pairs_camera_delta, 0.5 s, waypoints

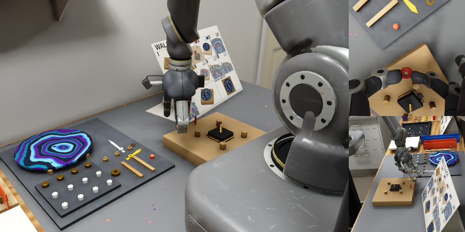R 16 30 927, 0 89 45, -10 -45 89, 14, tips 0 -20 158, 30 100 174, 0 17 160, -30 100 173. Base. Camera 529, -1 -90 -44

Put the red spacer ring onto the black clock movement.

position x=+122 y=-37 z=+15 rotation rx=-0.2 ry=+0.3 rz=-0.2 grip=-14 thumb thumb_x=+0 thumb_y=+3 thumb_z=-1 index index_x=+0 index_y=+0 index_z=+0 middle middle_x=+0 middle_y=-4 middle_z=-1 ring ring_x=+0 ring_y=+1 ring_z=+0 | base forward=+0 left=+0 turn_left=+0.0
